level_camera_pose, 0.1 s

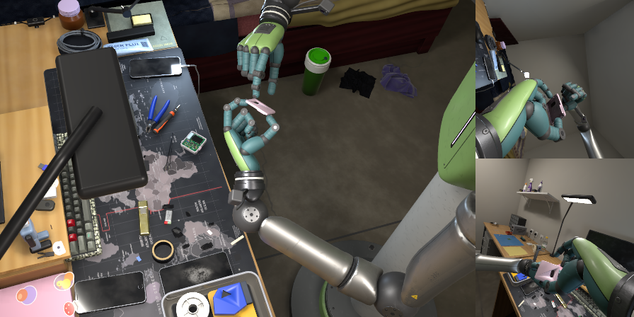R 108 795 693, 0 74 -68, -50 -59 -63, 38, tips 15 11 124, 15 84 125, 6 43 74, -10 40 66, -21 39 59. L 103 822 672, 51 -57 65, 78 0 -62, 30, tips 16 -16 108, 16 -78 108, 7 -45 63, -10 -43 56, -22 -42 51. Camera 1144, 6 83 55, 100 -7 0
R527699423500574432450441437038t500500500i500500500m500500500r500500500l500500500 L526705418551443565578500438030t500500500i500500500m500500500r500500500l500500500

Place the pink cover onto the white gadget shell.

R526702422499572431452439437036t500501500i500499500r500500501 L526705418551443565578500438015t500492498i501508498m500500501
